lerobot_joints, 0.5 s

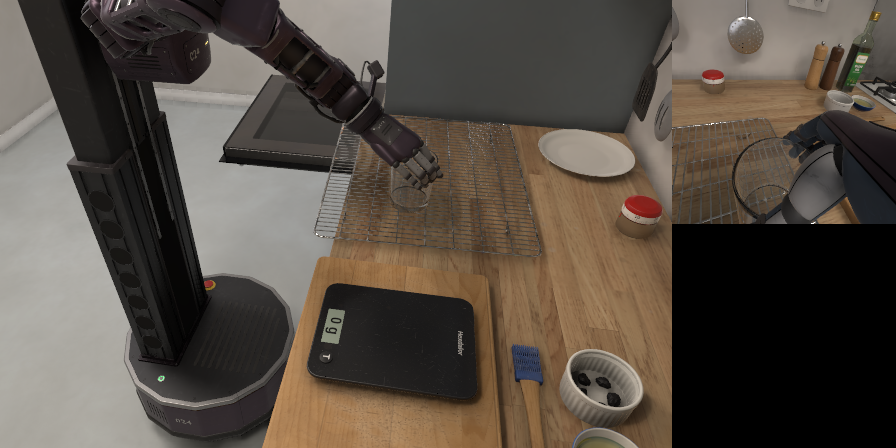R joints -57 140 30 114 -147 44 -25, 569 -194 135, 35 38 -86, 78 -63 4, 77, tips 12 -9 103, 17 85 106, 3 77 105, -10 77 102, -23 78 91. Torso joints 738. Camera 560 -942 604, -13 76 -63, 99 17 0
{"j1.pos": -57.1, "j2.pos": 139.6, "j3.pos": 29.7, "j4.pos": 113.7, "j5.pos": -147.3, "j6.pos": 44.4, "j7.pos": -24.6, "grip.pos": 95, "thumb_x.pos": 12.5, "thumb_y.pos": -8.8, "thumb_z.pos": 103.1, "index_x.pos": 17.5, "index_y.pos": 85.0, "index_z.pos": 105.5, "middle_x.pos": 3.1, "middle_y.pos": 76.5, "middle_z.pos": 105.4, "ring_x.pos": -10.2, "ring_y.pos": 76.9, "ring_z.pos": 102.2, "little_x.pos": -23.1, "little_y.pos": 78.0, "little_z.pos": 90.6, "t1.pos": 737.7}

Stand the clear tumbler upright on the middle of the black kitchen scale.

{"j1.pos": -56.1, "j2.pos": 138.9, "j3.pos": 28.8, "j4.pos": 114.0, "j5.pos": -146.7, "j6.pos": 45.2, "j7.pos": -24.8, "grip.pos": 76, "thumb_x.pos": 14.1, "thumb_y.pos": 18.5, "thumb_z.pos": 105.8, "index_x.pos": 16.8, "index_y.pos": 69.1, "index_z.pos": 108.4, "middle_x.pos": 3.4, "middle_y.pos": 66.0, "middle_z.pos": 104.3, "ring_x.pos": -10.2, "ring_y.pos": 77.1, "ring_z.pos": 102.2, "little_x.pos": -23.1, "little_y.pos": 78.0, "little_z.pos": 90.7, "t1.pos": 737.8}
